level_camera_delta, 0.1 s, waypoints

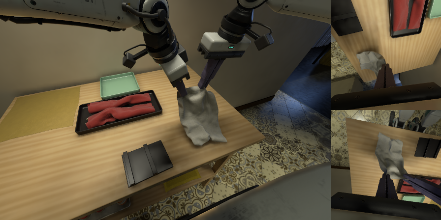R 135 264 386, -17 98 13, -93 -11 -36, 3. L 59 272 354, 35 89 28, -36 -14 92, 2. Base. Head -20 46. Camera 435, 0 72 70, 100 0 0

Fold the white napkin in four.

R495522520503500500498 L492521517498500505499 B500500500 E501500
